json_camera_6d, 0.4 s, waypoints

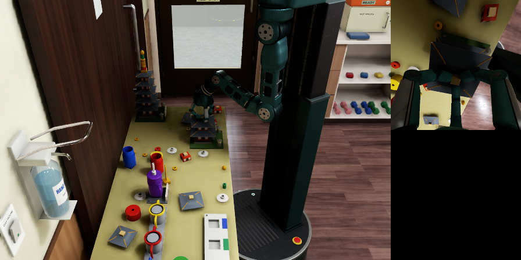R 38 -51 1757, 0 82 57, 96 16 -23, 17, tips 0 -17 136, 16 9 136, -13 8 136. Base. Camera 1808, -1 -82 -57
{"arm": {"position": [0.038, -0.051, 1.757], "rotation": [0.286, -0.550, 0.784, 0.958, 0.165, -0.233], "gripper": 0.017, "thumb": [0.000, -0.017, 0.136], "index": [0.016, 0.009, 0.136], "middle": [-0.013, 0.008, 0.136]}, "base": [0.000, 0.000, 0.000]}

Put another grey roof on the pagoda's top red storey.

{"arm": {"position": [0.038, -0.045, 1.762], "rotation": [0.286, -0.550, 0.785, 0.958, 0.164, -0.234], "gripper": 0.003, "thumb": [0.000, 0.000, 0.123], "index": [-0.007, -0.004, 0.116], "middle": [0.008, -0.004, 0.117]}, "base": [0.000, 0.000, 0.000]}
